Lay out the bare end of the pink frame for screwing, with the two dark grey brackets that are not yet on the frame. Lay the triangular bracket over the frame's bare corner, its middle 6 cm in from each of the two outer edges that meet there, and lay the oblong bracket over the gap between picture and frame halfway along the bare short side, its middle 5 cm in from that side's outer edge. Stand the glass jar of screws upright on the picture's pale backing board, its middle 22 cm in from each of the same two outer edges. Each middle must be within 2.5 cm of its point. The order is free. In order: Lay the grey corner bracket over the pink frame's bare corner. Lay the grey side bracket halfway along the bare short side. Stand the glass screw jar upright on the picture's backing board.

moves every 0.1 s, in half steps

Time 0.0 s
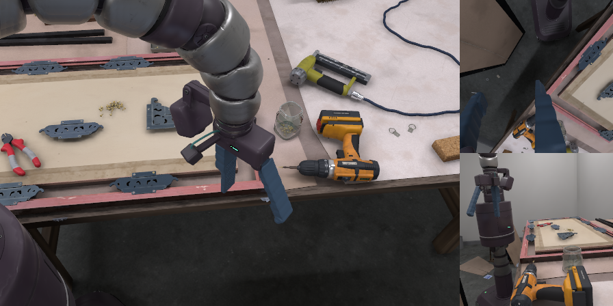C551 R507669370501600500421501561116e468549353

R498496500
R492498508500504500500
R486500522500510500500
R477504542502520502500
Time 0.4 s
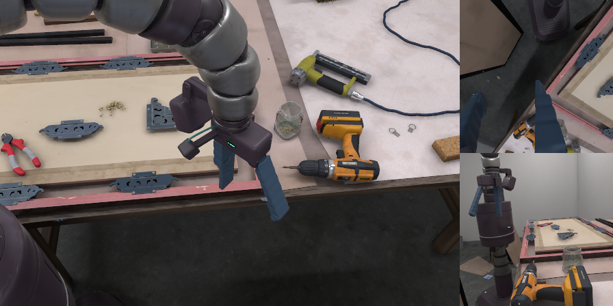C551 R506670374501600500424500566116e467549355

R469510562502530502500
R463516577502536502500
R461518581502538502500
R461518581504538502500
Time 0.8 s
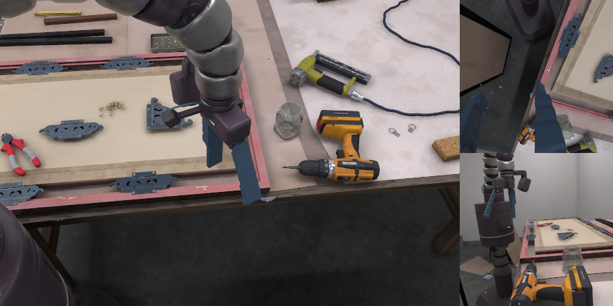C551 R498674391499600501445499583116e464552368

R461520579506538502500
R461522579506540500500
R463522581506540500500
R465522581506538500500
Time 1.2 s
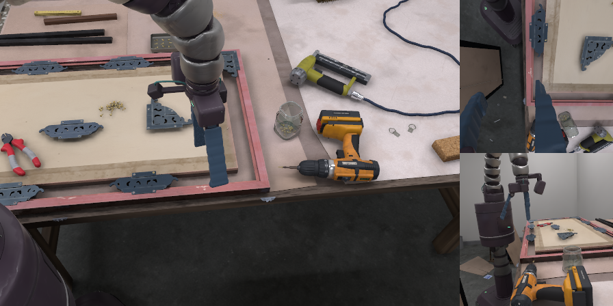C551 R490679408499600504472496596116e459556381

R467522581506538500500
R465522583508538500500
R465522583508538500500
R467522581506540498500
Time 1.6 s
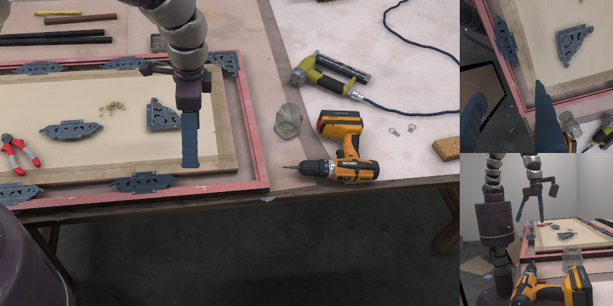C551 R483685426500600507500493600116e453562394

R467524579506540498500
R465524579508538498500
R467522579508538498500
R469522580508538498500
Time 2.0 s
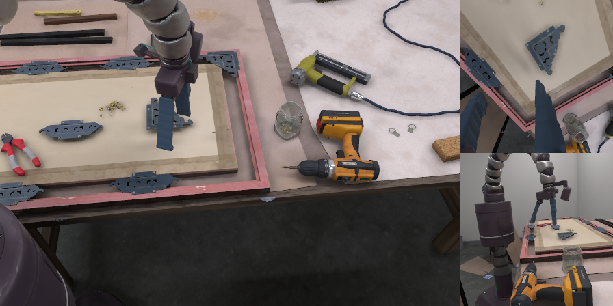C551 R475691444503600509530490595116e445569406

R467524581508538498500
R467524579506538498500
R469522580508536496500
R475518566508530498500
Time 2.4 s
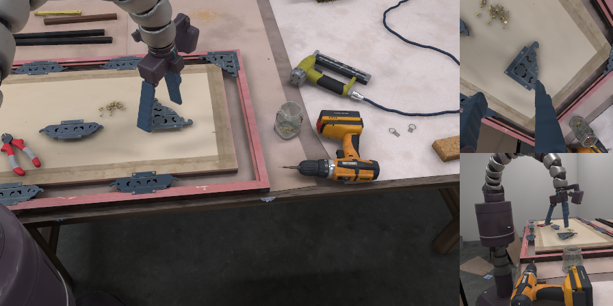C551 R468697461508599509554488583116e437578416

R483512546508522498500
R492504526506512500500
R498498512504504500500
hold
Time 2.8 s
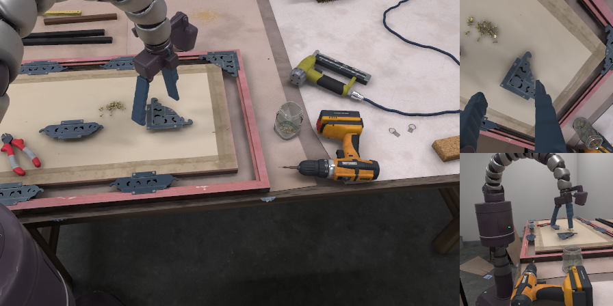C551 R466698466509599511561486578116e435582419

hold
hold
hold
hold
R498494496
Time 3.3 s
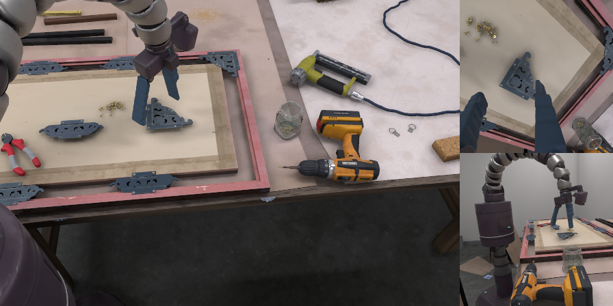C551 R466698466509599511561485578116e435581419

hold
hold
hold
R500504500
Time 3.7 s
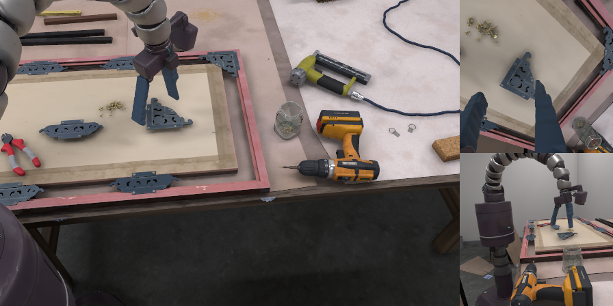C551 R466698466509599512561485578116e435581419

R498512502
R496524504
R494532506
R492538506
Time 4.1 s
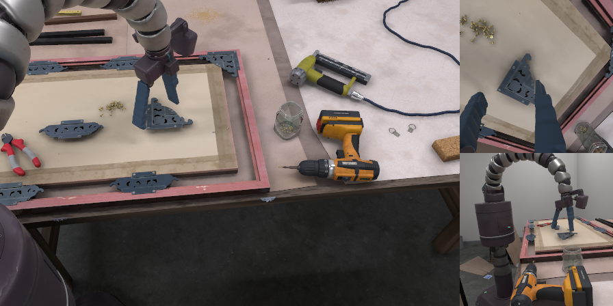C551 R465704467509599511561486578116e436585420

R494536504
R496528500
R496516496
R496508494
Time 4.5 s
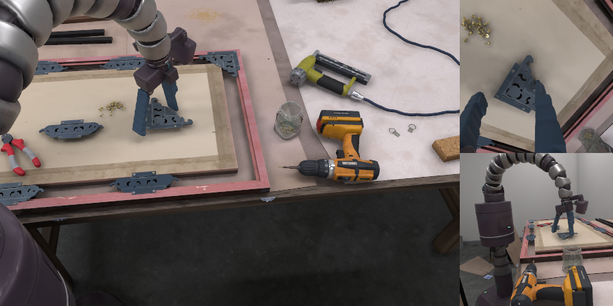C551 R465710467509599511561486578116e437591421

R496502496
hold
hold
R500498498500500500474
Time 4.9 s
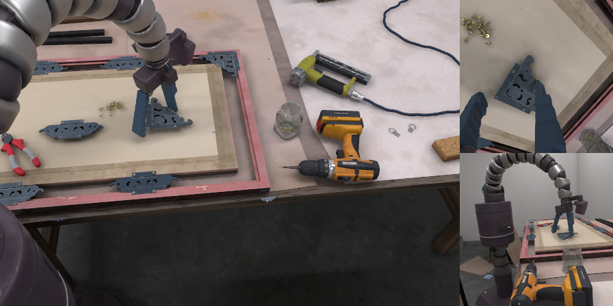C551 R464711467509599512561485578116e436591421

hold
hold
hold
hold
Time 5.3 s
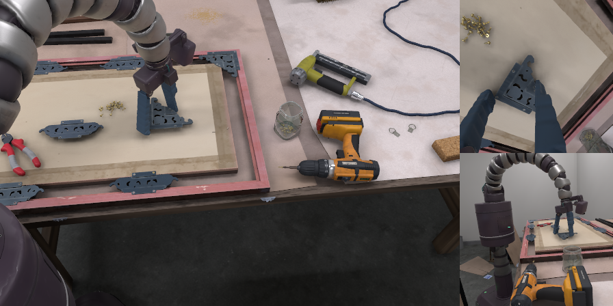C551 R464711467509599511561485578101e437591421

R500488498
R498480498
R498470498
R500462498
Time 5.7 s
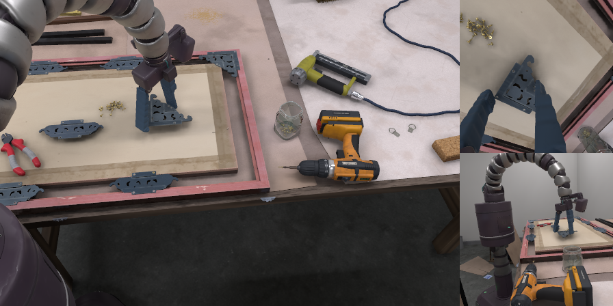C551 R464707467509599512561485578101e435588421

R502466498
R500476496
hold
hold
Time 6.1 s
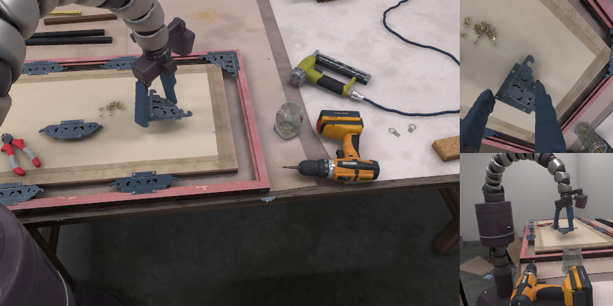C551 R464703467509599512561485578101e435585420

hold
R500496498
R500496498500498500500
R506494492500494500500
R512492484500488500500
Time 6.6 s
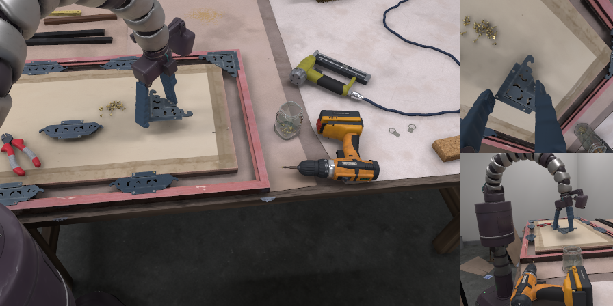C551 R465703467509599512559485579101e435585420

R522488472500478500500
R533488465500468500500e528494474
R539488461500464500500e536496473
R541490459500460500500e544490477
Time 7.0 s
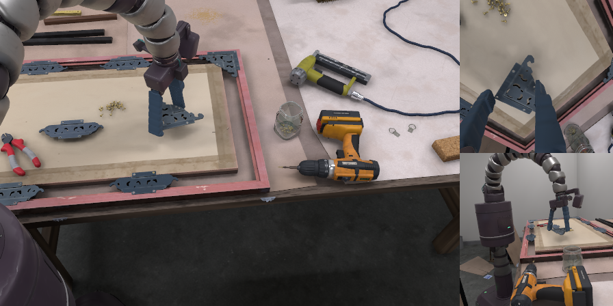C551 R471701460506599514540485590101e440582415

R539490459500462500500e548490479
R539494455498462500500
R541494455498462500500
R539496457498462500500
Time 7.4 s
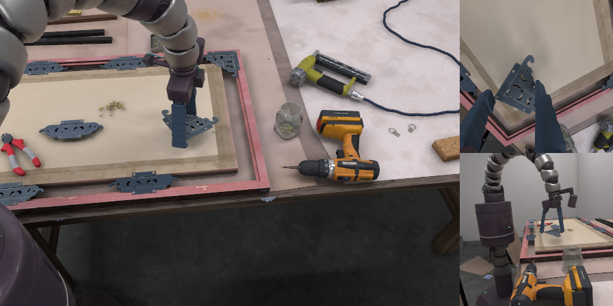C551 R480700451502599515513485598101e450580409

R541496457500460500500
R539496457500462500500
R539498457500462500500
R539498457498462500500
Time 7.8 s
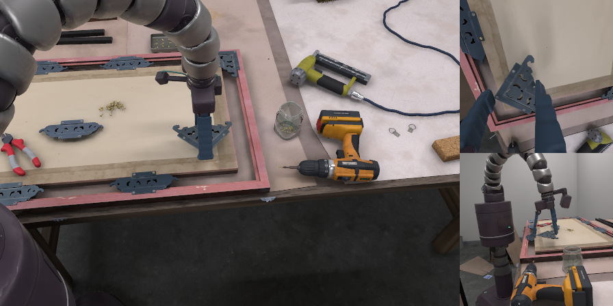C551 R489701441498599515483485597101e461580402

R539498457498462500500
R539500457500462500500
R541502457500462500500
R541502457500462500500
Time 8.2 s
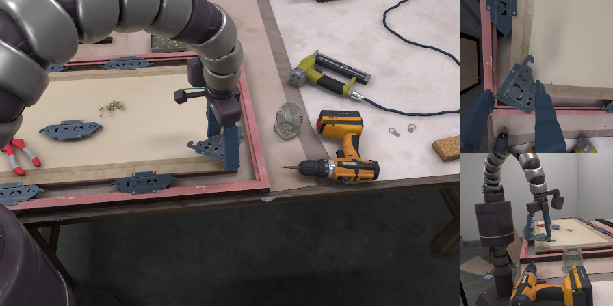C551 R498701432493599513456485588101e471581395

R539504457500462500500
R537504457500464500500
R537506461500464500500
R535506463500466500500
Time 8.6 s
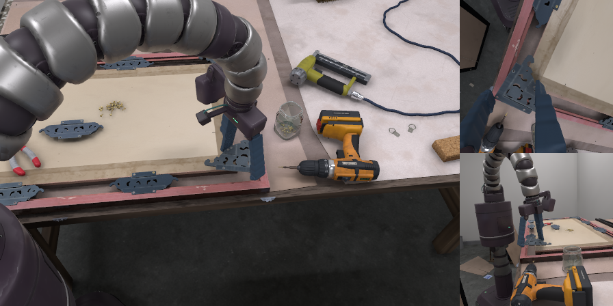C551 R507703423490599511432485572101e480585389

R524508472500474498500
R514506480500484498500
R506500490500492498500
hold
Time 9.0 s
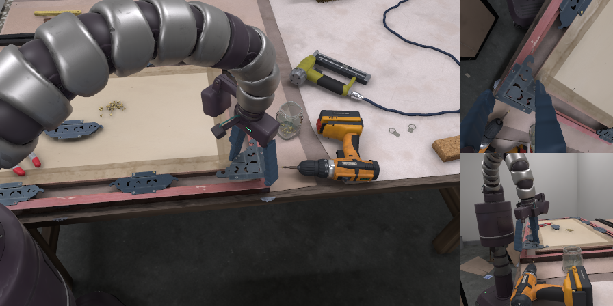C551 R512705418489599509423485562101e484587386

hold
R496496500500500500500
hold
R498498500
R498502500
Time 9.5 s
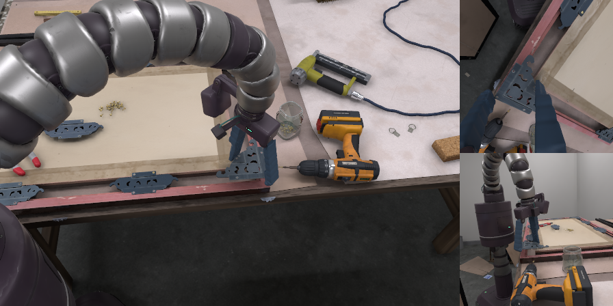C551 R511705418488599509423485561101e484587386

R498506500
R496512502
R496518502
R496522500
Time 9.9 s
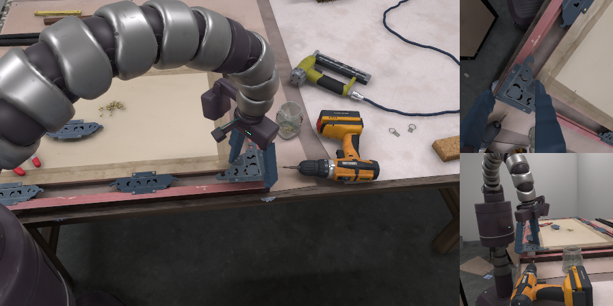C551 R511708419488599509423485562101e485590386

R496520498
R496512498
R496506500500498500510
hold
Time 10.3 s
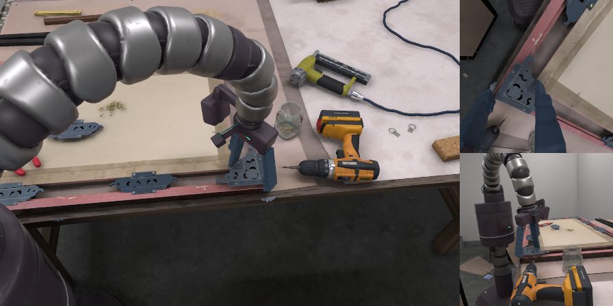C551 R511712419488599509422485561101e486593386

R498498500500500500500
hold
hold
hold
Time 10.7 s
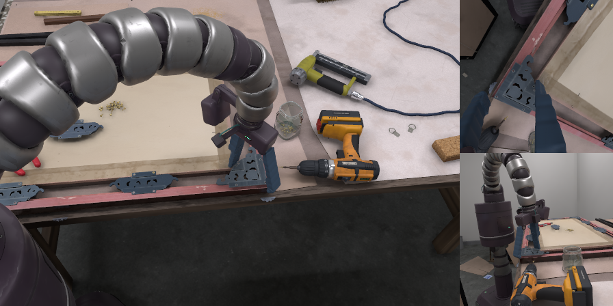C551 R511712419488599509422485561111e486593386

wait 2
R496498500
R494496500
hold
R498496500
R498498500
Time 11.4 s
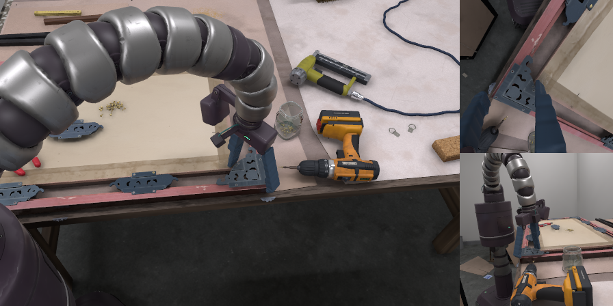C551 R511712419488599509422485561111e486593387

R498496500500500500505
R494490502
R488482504500500500472
R470470510500504500500
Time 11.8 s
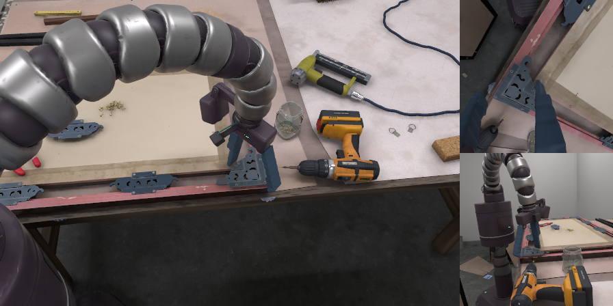C551 R510711419488599510422485561115e485591387

R450460515500508498500
R426458525500512496500
R406466531500516496500
R399472532502520496500
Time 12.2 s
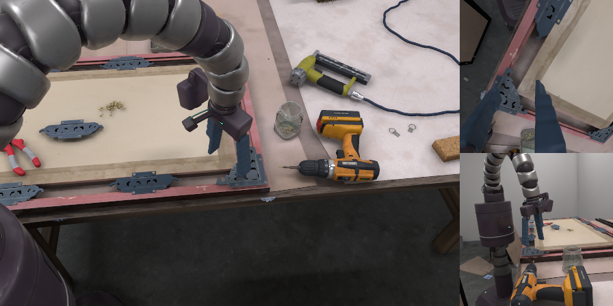C551 R495704424492599512428486568087e471580392

R393476532502522496500e399462542
R393480534500522496500
R395484532498522496500
R391486534500522496500
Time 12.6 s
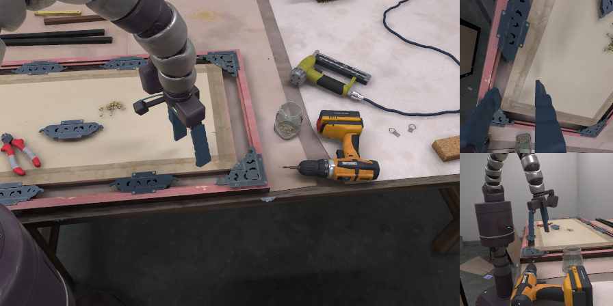C551 R472700431497599514440487579087e449572401

R391486534500522496500
R393488532500522496500
R395488534500522494500
R396492528498522496500
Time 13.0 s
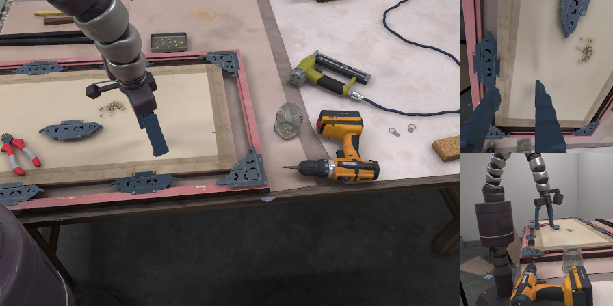C551 R449698439504599516454488588087e425569408

R394492530500522496500
R393492534500522494500e356512522
R397494532500522494500e350522512
R398496530500522496500
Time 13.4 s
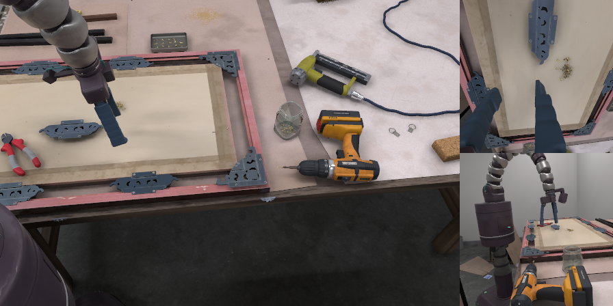C551 R426697446511598514469490595087e393571413

R397496532500522496500
R402500530500520496500
R412504525500518498500e422526495
R434504519500512500500
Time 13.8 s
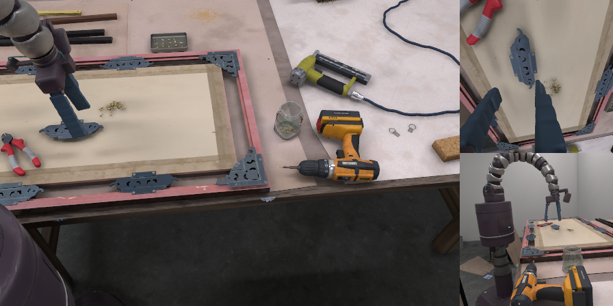C551 R404698453518598511484492598087e367578410

R460502513502508502500
R482498506502504502500
Re512486514
hold
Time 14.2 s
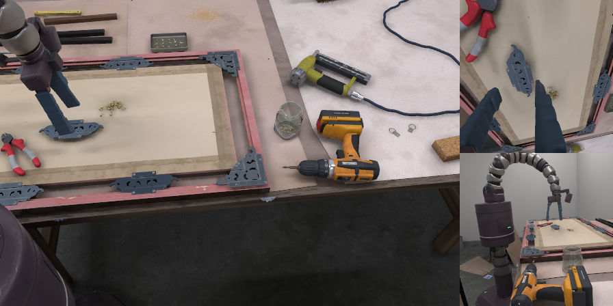C551 R398699455519598511488492599087e364579410

hold
hold
hold
hold
R502496498
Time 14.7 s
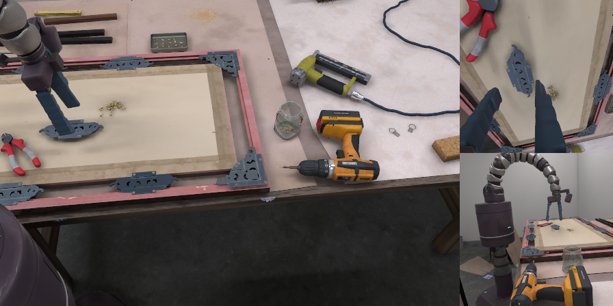C551 R399699455518598511488491599087e365578411

R504496496
hold
hold
hold
R498504498
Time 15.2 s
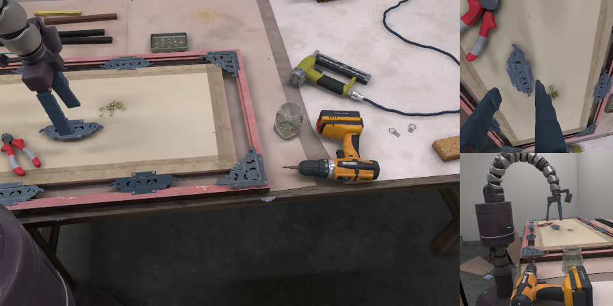C551 R399699455518598511488491599087e365578411

R496510498
R494520500500498500500
R494528500
R494532498
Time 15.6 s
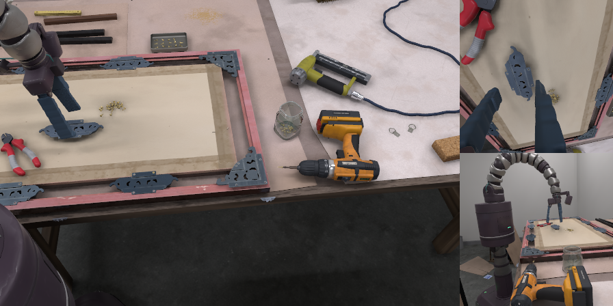C551 R398704455518598511487492599087e365582413

R494532496502498502500
R496528494
R500518492
R500508492
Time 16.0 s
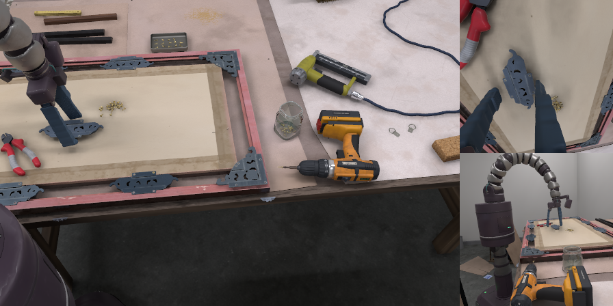C551 R397710455517598511486491599087e366586415

R500502492
hold
hold
R502496498500500500468
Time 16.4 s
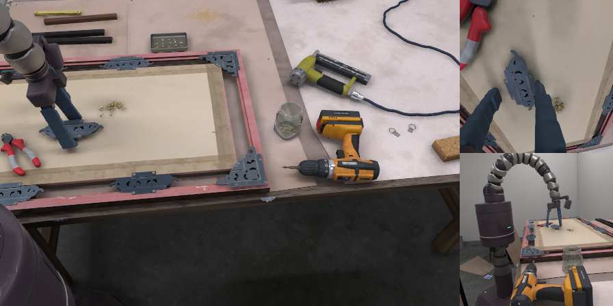C551 R397711454517598512486491599087e366586415

hold
hold
hold
hold
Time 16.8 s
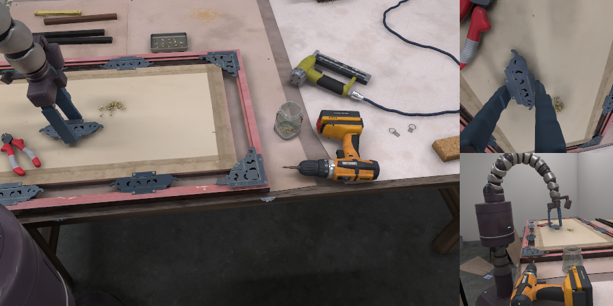C551 R397711454517598511486491599065e366586415

hold
hold
R500490496
R500480496
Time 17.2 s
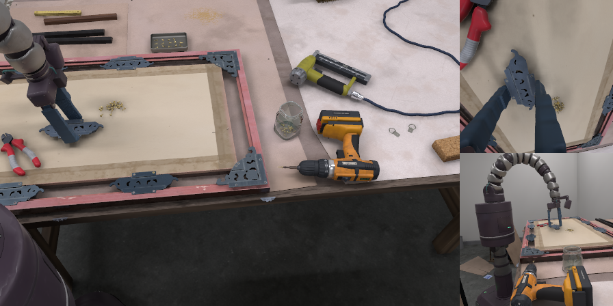C551 R397710454517598512486491599065e366585415

R500470498
R500464498
R500468496
R500478496
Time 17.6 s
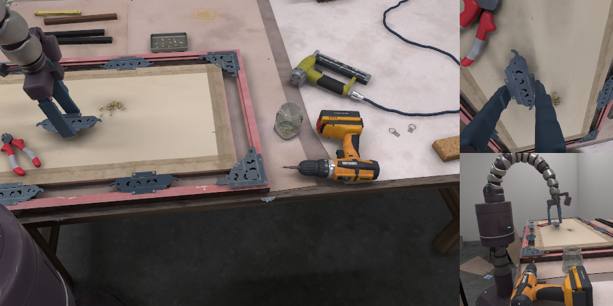C551 R397704454517598512486491599065e365581413

R500488498
hold
hold
hold
